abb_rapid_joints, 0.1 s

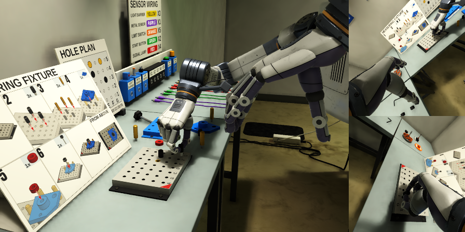R joints 52 34 -61 112 54 -69 15, 501 -25 45, 0 3 -100, 62 79 2, 3, tips 18 33 106, 18 57 109, 6 45 63, -10 42 56, -22 41 51. L joints 45 101 -26 128 106 -63 4, 398 338 252, 0 0 -100, -87 50 0, 96, tips 15 12 123, 21 -106 124, 4 -106 125, -13 -107 122, -28 -104 102. Torso joints 680. Base. Camera 574 743 415, -7 -94 -33, -100 8 -1
T_ROB_R: MoveAbsJ [52.1,33.7,-60.6,112.2,53.9,-68.7,15.1], vmax, fine, tool0;
T_ROB_R: g_MoveTo 2.8;
T_ROB_R: Set_thumb [18.0,33.5,106.2];
T_ROB_R: Set_index [18.3,57.4,108.6];
T_ROB_R: Set_middle [6.4,45.1,63.2];
T_ROB_R: Set_ring [-10.4,42.0,56.3];
T_ROB_R: Set_little [-21.8,41.5,51.2];
T_ROB_L: MoveAbsJ [45.2,101.4,-25.9,128.4,106.5,-63.1,3.9], vmax, fine, tool0;
T_ROB_L: g_MoveTo 96.0;
T_ROB_L: Set_thumb [15.0,12.0,123.1];
T_ROB_L: Set_index [21.1,-105.7,124.2];
T_ROB_L: Set_middle [4.0,-106.2,125.3];
T_ROB_L: Set_ring [-12.5,-106.9,121.5];
T_ROB_L: Set_little [-28.1,-104.4,102.2];
Set_torso [679.8];
Set_base [0.0,0.0,0.0];

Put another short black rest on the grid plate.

T_ROB_R: MoveAbsJ [54.0,27.5,-60.9,103.8,50.6,-67.6,16.2], vmax, fine, tool0;
T_ROB_R: g_MoveTo 0.0;
T_ROB_R: Set_thumb [18.1,36.8,104.2];
T_ROB_R: Set_index [19.1,51.6,105.8];
T_ROB_R: Set_middle [6.4,44.8,63.6];
T_ROB_R: Set_ring [-10.6,42.2,56.3];
T_ROB_R: Set_little [-21.4,41.5,51.0];
T_ROB_L: MoveAbsJ [45.2,101.5,-26.0,128.4,106.6,-63.0,3.9], vmax, fine, tool0;
Set_base [0.0,0.1,0.0];
